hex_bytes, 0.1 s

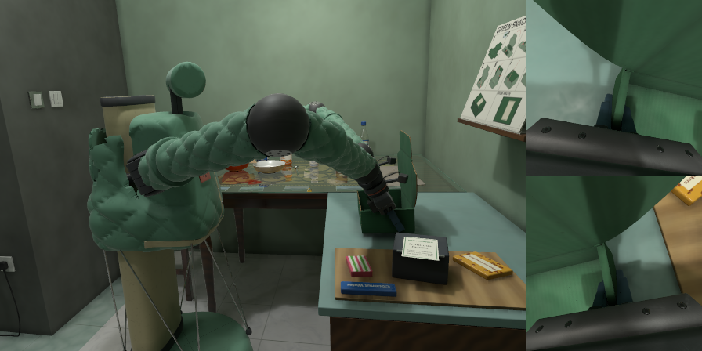R 392 427 1052, 49 87 -11, -21 0 -98, 9. L 438 427 1272, 49 87 -9, -20 1 -98, 9. Base. Camera 463, -1 23 97, 100 6 0

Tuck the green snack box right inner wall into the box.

7FE7FB7F5800800800EEB7FD7FB7F7800800800EE885D7E8800
